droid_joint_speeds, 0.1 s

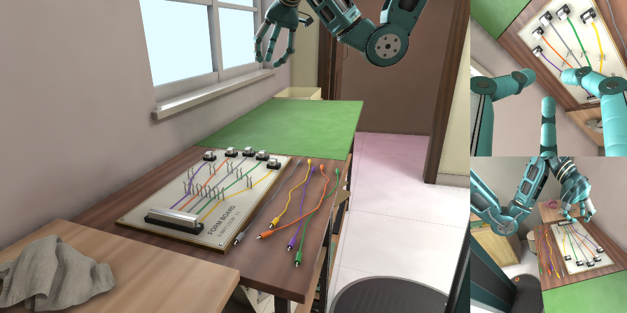R joints -25 13 129 -46 -106 -119, 473 83 344, 36 7 -93, -52 84 -14, 36, tips 0 -26 153, 23 13 152, -23 13 152. Torso joints 834. Base. Camera 11 852 400, 58 -73 -37, -80 -60 -7

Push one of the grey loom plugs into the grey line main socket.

[0.00, 0.00, 0.02, -0.01, -0.01, -0.02, 0.76, 0.000, 0.000, 0.000, 0.000, 0.000, 0.000, 0.000, 0.000, 0.000, -0.066, 0.000, 0.000, 0.00]
